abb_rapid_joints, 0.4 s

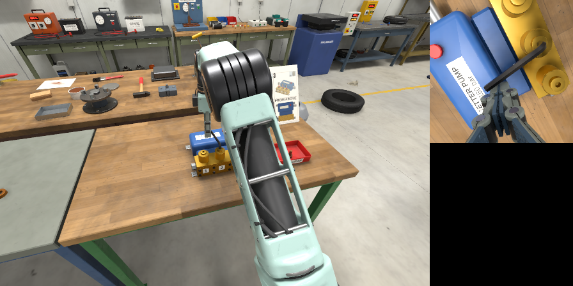R joints -23 42 -17 66 12 74 96, 615 142 1013, -1 1 -100, -100 0 1, 0. Torso joints 341. Base. Camera 3 133 1485, 76 -3 -65, -3 -100 0
MoveAbsJ [-22.7,42.0,-16.9,66.4,12.2,74.0,96.2], vmax, fine, tool0;
g_MoveTo 0.0;
Set_torso [340.8];
Set_base [0.0,0.0,0.0];

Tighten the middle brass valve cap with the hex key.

MoveAbsJ [-20.5,42.8,-17.1,65.1,12.1,74.1,94.4], vmax, fine, tool0;
Set_base [0.1,0.1,0.0];
